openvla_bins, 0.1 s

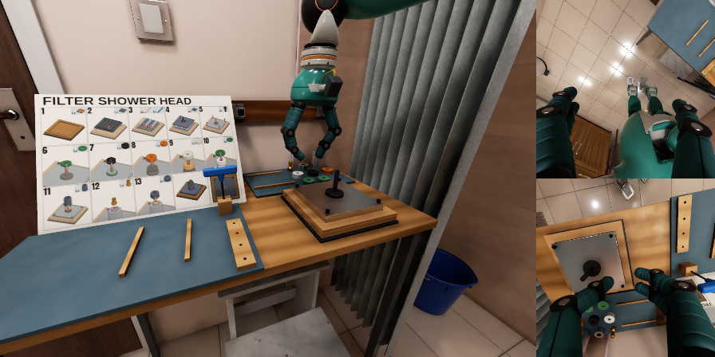R 82 -55 393, -3 93 37, -98 5 -20, 28, tips 0 -25 145, 12 20 146, -12 20 146. L -298 -94 -136, 0 93 37, 62 -29 73, 126, tips 0 75 145, 12 -74 147, -12 -74 147. Base. Head -52 22. Camera 251, 0 -93 -37

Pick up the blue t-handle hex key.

121 128 129 130 115 122 61 128 130 128 128 129 128 128 128 128 128 128 128 128 128 128 255 128 128 128 128 128 128 128 128 128 128 128 128 128 128
